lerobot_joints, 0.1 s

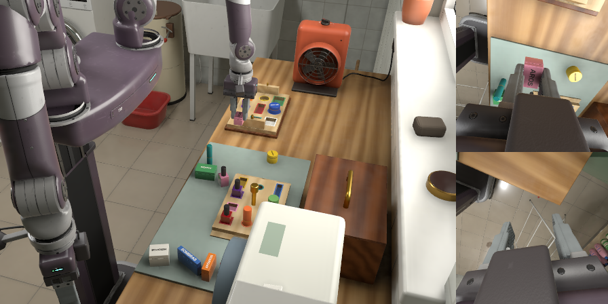R joints 58 28 29 108 0 15 -94, 234 -469 1062, 0 0 -100, 57 -82 0, 60. L joints 24 20 64 89 5 7 64, 320 299 985, 0 -1 -100, 100 6 0, 26. Torso joints 918. Base. Camera 635 -853 1722, -23 77 -60, 95 30 1
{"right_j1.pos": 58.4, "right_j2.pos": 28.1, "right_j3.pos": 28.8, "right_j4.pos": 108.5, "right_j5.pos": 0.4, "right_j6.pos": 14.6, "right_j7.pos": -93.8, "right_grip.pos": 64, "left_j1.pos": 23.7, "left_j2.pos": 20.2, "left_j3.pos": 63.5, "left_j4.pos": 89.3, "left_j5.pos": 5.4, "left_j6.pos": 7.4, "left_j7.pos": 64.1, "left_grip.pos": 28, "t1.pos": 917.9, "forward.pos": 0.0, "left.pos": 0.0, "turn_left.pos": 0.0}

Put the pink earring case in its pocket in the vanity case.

{"right_j1.pos": 58.3, "right_j2.pos": 28.1, "right_j3.pos": 28.8, "right_j4.pos": 108.5, "right_j5.pos": 0.2, "right_j6.pos": 14.6, "right_j7.pos": -93.5, "right_grip.pos": 64, "left_j1.pos": 33.9, "left_j2.pos": 23.1, "left_j3.pos": 61.3, "left_j4.pos": 86.8, "left_j5.pos": 0.4, "left_j6.pos": 9.2, "left_j7.pos": 58.3, "left_grip.pos": 0, "t1.pos": 917.9, "forward.pos": -0.1, "left.pos": 0.0, "turn_left.pos": 0.0}
